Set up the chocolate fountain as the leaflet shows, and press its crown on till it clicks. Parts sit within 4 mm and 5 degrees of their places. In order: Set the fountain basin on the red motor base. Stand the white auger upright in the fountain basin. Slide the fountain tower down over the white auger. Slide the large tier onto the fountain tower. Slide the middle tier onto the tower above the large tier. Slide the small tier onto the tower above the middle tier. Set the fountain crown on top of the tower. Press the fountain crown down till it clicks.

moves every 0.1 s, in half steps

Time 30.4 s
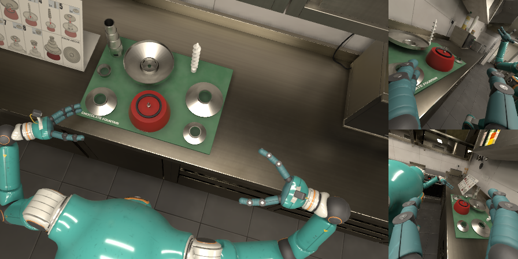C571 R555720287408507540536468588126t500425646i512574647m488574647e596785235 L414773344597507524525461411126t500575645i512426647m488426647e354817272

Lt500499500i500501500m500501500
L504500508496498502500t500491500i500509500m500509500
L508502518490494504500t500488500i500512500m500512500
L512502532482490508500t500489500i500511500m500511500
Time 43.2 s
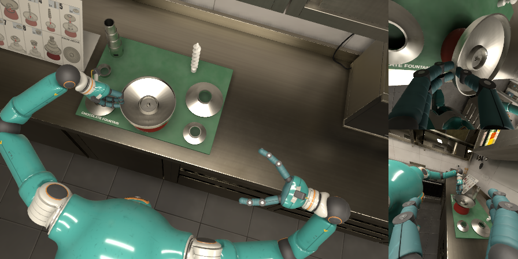C571 R555720287408507540536469588126t500425646i512574647m488574647e596785235 L447777367554584502584446505000t500509644i512494645m488495645e358765335

Lt500501500i500501500m500501500
Lt500501500i500499500m500499500
Lt500502500i500497500m500497500
Lt500502499i500496500m500496500
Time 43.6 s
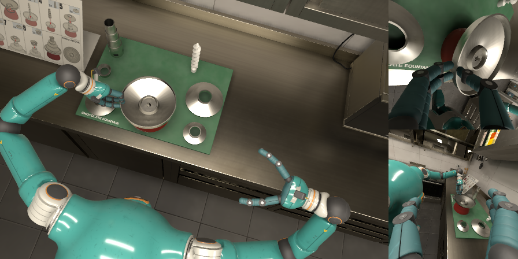C571 R555720287408507540536468588126t500425646i512574647m488574647e596785235 L447777367554584503584446505003t500513645i512493645m488493645e358765335

Lt500507499i500490500m500489500
Lt500510500i500488501m500488501
Lt500508501
Lt500503501
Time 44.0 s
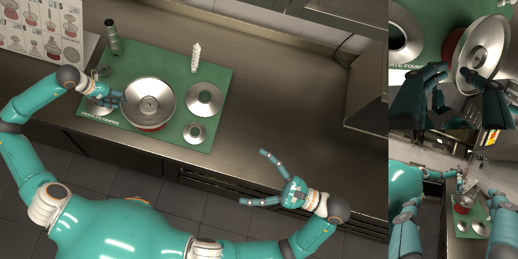C571 R555720287408507540536468588126t500425646i512574647m488574647e596785235 L447777367554584502584446505023t500522645i512481646m488482646e358765335

hold
hold
hold
R496508520498502500500t500508500i500492500m500492500 L494482500
R489516544498504502500t500512500i500488500m500488500 L488464500t500504500i500495500m500495500
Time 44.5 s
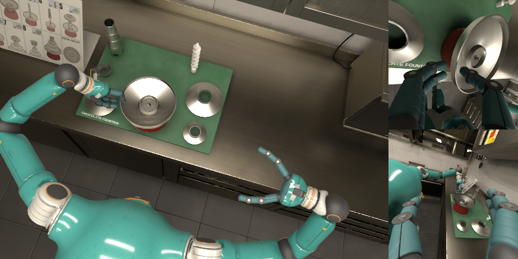C571 R554722290409507540537469588123t500429646i512569647m488569647e596785235 L446774367554584502584446505024t500521646i512480646m488480646e358764335

R485524570496508504500t500511500i500489500m500489500 L488458500502500500500t500513500i500487500m500487500
R481530588494510504500t500509499i500490499m500490499 L488460502504502500500m500487500
R479532596494510504500t500507500i500489500m500489500 L486462502514508498500
R479534598494510504500t500506500i500489500m500489500 L486466500522514496500i500496500
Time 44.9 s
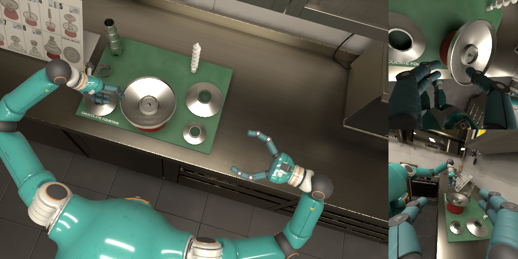C571 R550728310411506546543474587097t500441646i512555647m488555647e595787240 L443766367555583507583445497049t500534646i512468646m488468646e357760335

R479534598494512504500t500506500i500488500m500488500e496500528 L482468498526516494500
R479534600494512504500t500507500i500489500m500489500e496498530 L480466500528516494500
R479534600494512504500t500507500i500489500m500489500 L478466500530516494500
R481536602494512504500t500508500i500488500m500488500 L476466500530516494500
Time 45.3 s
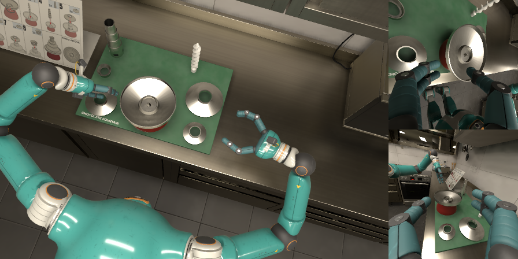C571 R545736332415506553551480584076t500449646i512542647m488542647e594787248 L439758367560578518579445475050t500534646i512467646m488467646e352758331

R479536602494512504500t500508500i500488500m500488500 L474468500530516494500
R479534600492512504500t500509500i500490500m500490500 L474470502528516494500e484518482
R479534600492512504500t500509500i500495500m500495500 L474470500528516494500
R479534602494512504500t500509500i500496500m500496500 L472470502530518494500
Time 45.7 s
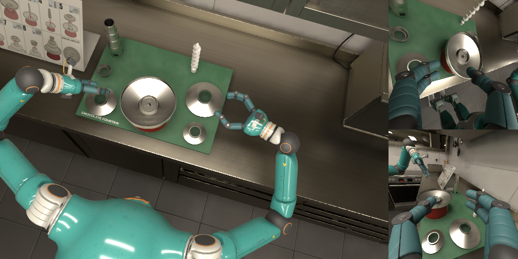C571 R541743354419506559557486581055t500459646i512532647m488532647e591787260 L433751367566571526573450453050t500534646i512467646m488467646e348761326

R479532602494512504500t500511500 L472472502530518494500
R481532600494512504500t500508498i500491498m500491498 L472472502528516494500
R481534600494512504500t500503500i500499500m500499500 L472472502530516494500
R479534600492512504500t500502500i500501500m500501500 L472472502530516494500
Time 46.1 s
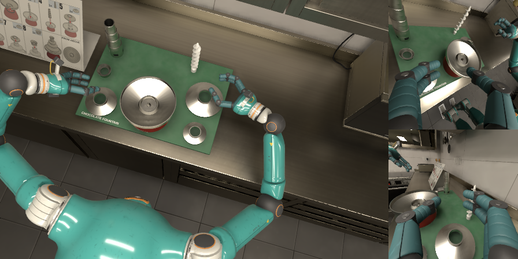C571 R536751377424507565564492576042t500467645i512527646m488527646e584787274 L427744367572561533563461433050t500534646i512467646m488467646e347768323

R479534604492512504500 L472472500528516494500
R479534602494512504500 L472472502528516494500
R481534598494512504500 L472472502530516494500
R483530590494512504500 L474472502530516496500e512526504
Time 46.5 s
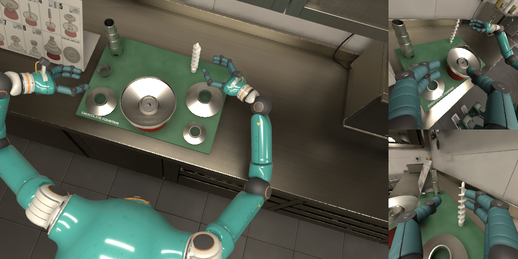C571 R532758399429508570570497571044t500469646i512529647m488529647e574785288 L421738368579550536553475419050t500534646i512467646m488467646e347774322

R485522570496510504500 L474470502530516496500
R491516548496506502500 L474470502528516494500
R496508524498504500500 L476472500526516494500
L478474500526516496500
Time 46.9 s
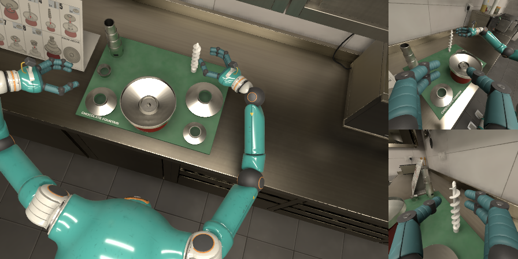C571 R530761408432509572573500569044t500469646i512530647m488530647e568783295 L415731368585539535541492409050t500534646i512467646m488467646e350778323

L484480502520512498500
L490486502514508498500
hold
L498498500
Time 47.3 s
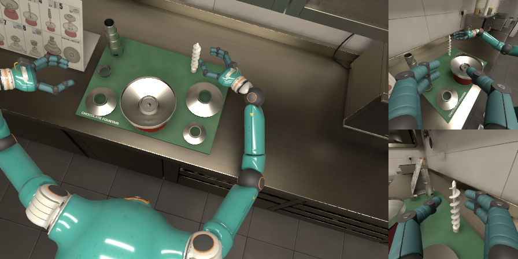C571 R530761407432509573573500568044t500469646i512530647m488530647e568783295 L413728368587535534536500407050t500534646i512467646m488467646e351779324

hold
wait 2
R488504514
R476510528
R472510532
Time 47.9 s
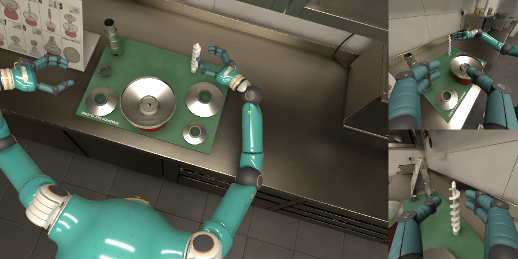C571 R527762410432509573573500569044t500469646i512530647m488530647e565782297 L414728368587535534536500407050t500534646i512467646m488467646e351779324

R474506528
R476504524
R480504522
hold
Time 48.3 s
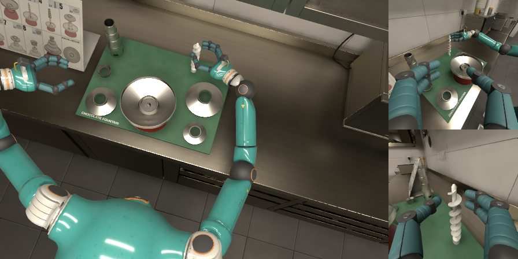C571 R522763416432509572573500569044t500469646i512530647m488530647e560780302 L414728368587535534536500407050t500534646i512467646m488467646e351779324

R496500504
hold
hold
Rt500504500i500496500m500496500
Rt500505500i500495500m500495500
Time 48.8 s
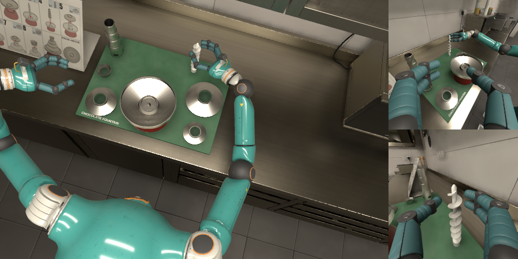C571 R521763416432509573573500569041t500470646i512528647m488528647e559780302 L413728368587535534536500407050t500534646i512467646m488467646e351779324

Rt500505500i500495500m500495500
Rt500505500i500495500m500495500
Rt500505500i500495500m500495500
Rt500505500i500495500m500495500
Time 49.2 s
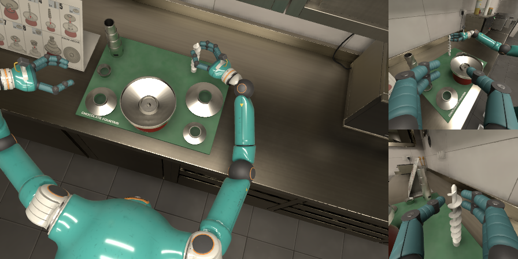C571 R521763416432509573573500569028t500477645i512522647m488522647e559780302 L413728368587535534536500407050t500534646i512467646m488467646e351779324

Rt500505500i500495500m500495500
Rt500505500i500495500m500495500
Rt500505500i500495500m500495500
Rt500505500i500495500m500495500
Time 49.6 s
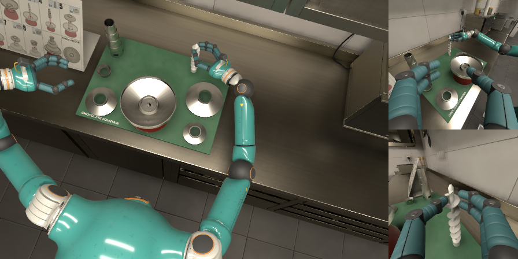C571 R521763416432509573573500569017t500483645i512517647m488517647e559780302 L413728368587535534536500407050t500534646i512467646m488467646e351779324

Rt500505500i500495500m500495500
Rt500505500i500495500m500495500
Rt500505500i500495500m500495500
Rt500500499i500495500m500500499
